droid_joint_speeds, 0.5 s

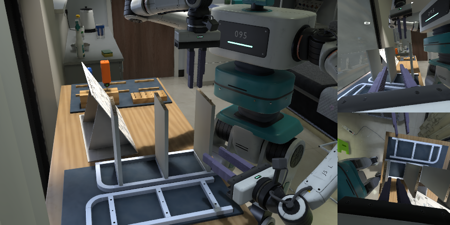R joints 106 17 -79 107 -71 100 31, 344 -17 328, 1 0 -100, 88 -47 1, 18. L joints 74 49 -113 62 10 87 55, 456 169 198, -17 -99 0, -99 17 1, 45. Torso joints 378. Base. Camera 1042 621 675, -61 -67 -43, -74 68 0

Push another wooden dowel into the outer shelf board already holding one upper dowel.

[0.01, 0.92, -0.04, 0.50, 0.06, 0.03, -0.45, 0.86, 0.00, 0.00, 0.00, -0.01, 0.00, 0.00, 0.00, 0.65, 0.001, 0.000, 0.000, 0.000]
